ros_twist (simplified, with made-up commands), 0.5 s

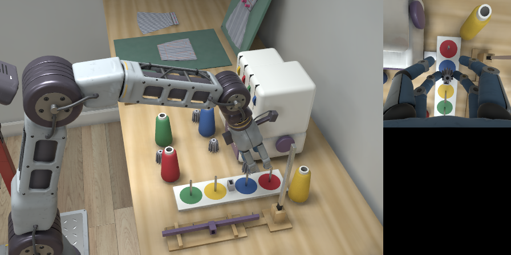R 890 52 113, 33 3 -94, 9 -100 0, 46, tips 18 -32 147, 18 31 147, -18 20 150, -18 -19 150. Camera 560 -707 944, 16 73 -66, 98 -21 -1

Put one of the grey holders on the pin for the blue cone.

twist: {linear: {x: 0.001, y: 0.002, z: -0.090}, angular: {x: 0.00, y: 0.00, z: 0.00}}
gripper: {position: 0.046}
thumb: {thumb_x: 0.000, thumb_y: 0.000, thumb_z: 0.000}
index: {index_x: 0.000, index_y: 0.000, index_z: 0.000}
middle: {middle_x: 0.000, middle_y: 0.000, middle_z: 0.000}
ring: {ring_x: 0.000, ring_y: 0.000, ring_z: 0.000}
